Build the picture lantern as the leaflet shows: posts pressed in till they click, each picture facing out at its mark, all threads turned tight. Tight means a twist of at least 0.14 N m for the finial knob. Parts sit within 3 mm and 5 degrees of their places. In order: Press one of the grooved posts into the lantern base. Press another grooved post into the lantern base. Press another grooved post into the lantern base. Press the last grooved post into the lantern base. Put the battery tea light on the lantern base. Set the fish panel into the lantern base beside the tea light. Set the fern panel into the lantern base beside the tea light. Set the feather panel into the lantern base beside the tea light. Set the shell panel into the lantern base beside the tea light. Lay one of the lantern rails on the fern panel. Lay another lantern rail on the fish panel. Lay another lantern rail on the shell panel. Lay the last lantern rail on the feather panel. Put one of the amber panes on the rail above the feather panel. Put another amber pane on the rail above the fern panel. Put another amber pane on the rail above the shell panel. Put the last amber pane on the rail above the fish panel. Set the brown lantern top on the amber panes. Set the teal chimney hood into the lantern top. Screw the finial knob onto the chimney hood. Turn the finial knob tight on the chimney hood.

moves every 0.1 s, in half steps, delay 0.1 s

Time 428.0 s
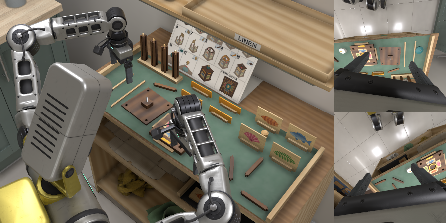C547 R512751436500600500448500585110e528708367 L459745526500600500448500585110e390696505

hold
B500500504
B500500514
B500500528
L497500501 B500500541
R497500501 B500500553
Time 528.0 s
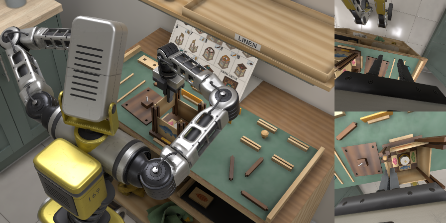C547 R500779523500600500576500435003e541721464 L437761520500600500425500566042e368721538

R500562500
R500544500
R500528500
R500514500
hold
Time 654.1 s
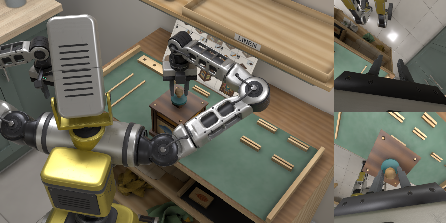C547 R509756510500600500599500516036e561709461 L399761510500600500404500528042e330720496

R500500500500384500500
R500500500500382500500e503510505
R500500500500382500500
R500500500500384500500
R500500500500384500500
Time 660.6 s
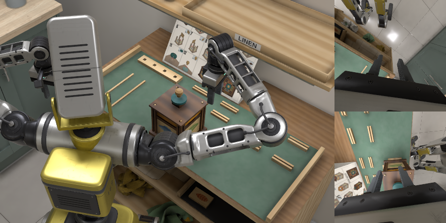C547 R539746494500600501446500416044e569716434 L399761510500600500404500528042e330720496

R513500494
hold
hold
hold
R480498510500482500500
R456496524500462500500
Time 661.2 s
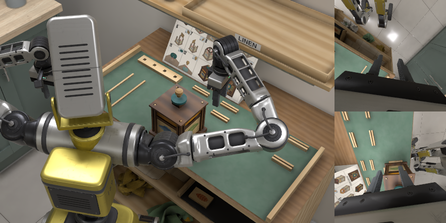C547 R542746493500600500446500416044e570719432 L399761509500600500404500528042e330720496

R429494538500442500500
R410494548500428500500
R405494551500422500500e464438570
R410496550499424502500e460446569
R426500541499436502500
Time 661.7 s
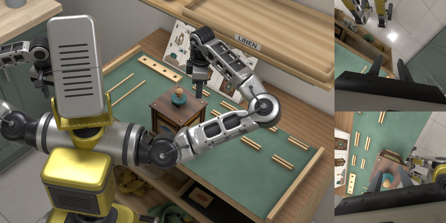C547 R523745503501600500498500400044e564706446 L399761510500600500404500528042e330720496

R441504531501452503500
R464514520502470501500
R482524511502484501500
R492536506
R497542501500498500500
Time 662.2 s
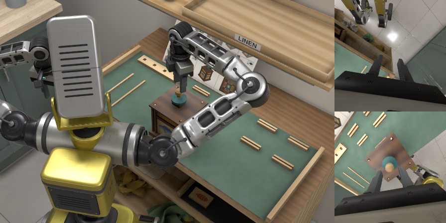C547 R509748510500600500538500407044e558701458 L399761510500600500404500528042e330721496

R500540500
R502532501500500500460
R503518499500500500460
R500506500500500500469
R500504500
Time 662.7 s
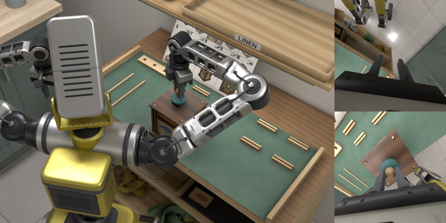C547 R509756510500600500538500408027e559704459 L399761509500600500404500528042e330721496

hold
hold
R500504500500532500500
R500504500500562500500e496488494
R500504500500576500500
R500502500500578500500
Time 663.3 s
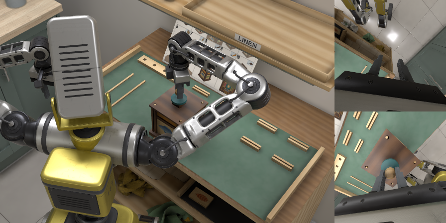C547 R509756510500600500512500401027e559703458 L399761509500600500404500528042e330721496

R500502500500578500500
R500502500500572500500
R500502500500546500500e496488494
R500500500499518502500
hold
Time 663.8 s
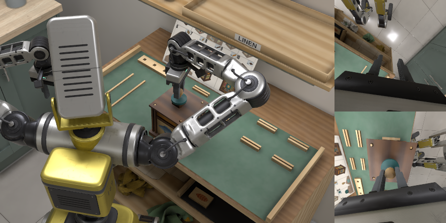C547 R509757510500600500458500409027e558700457 L399761510500600500404500528042e330721496

R500500500500502500500
hold
R500500500500502500518
hold
hold
hold
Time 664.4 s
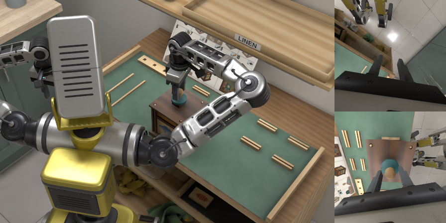C547 R509757510500600500457500410044e558700457 L399761510500600500404500528042e330721496

R502496501
R500476500
R500454500
R503450499
R510456495
R529472482
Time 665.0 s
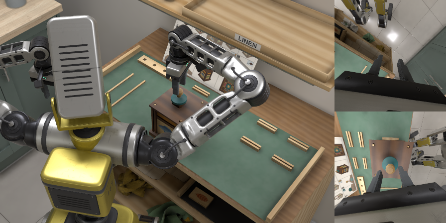C547 R509749510500600500456500410044e557698456 L399761509500600500404500528042e330721496

R554486469
R585496454
R604504446
R602508445e539566426
R587508453
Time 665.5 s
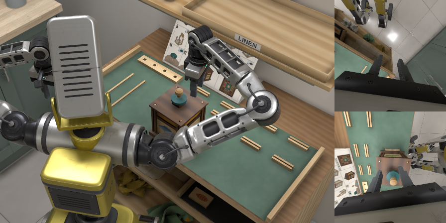C547 R527745501500600500456500410044e566708442 L399761510500600500404500528042e330721496

R562504464
R541504478
R520502490
hold
hold
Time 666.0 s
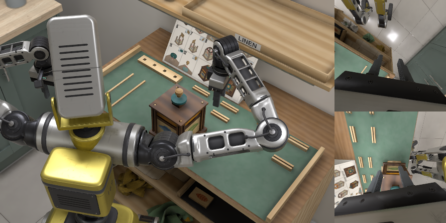C547 R542746492500600500457500410044e570719432 L399761509500600500404500528042e330720496

R500500500
hold
hold
hold
hold
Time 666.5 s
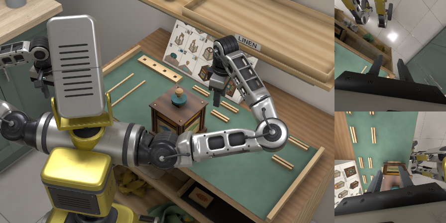C547 R542746492500600500457500410044e570719432 L399761510500600500404500528042e330720496

hold
hold
hold
hold
hold
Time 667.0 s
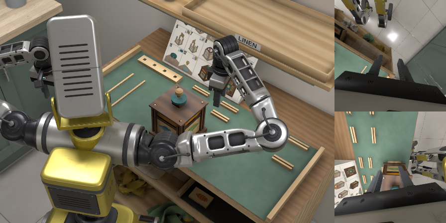C547 R542746492500600500457500410044e570719432 L399761510500600500404500528042e330720496

done
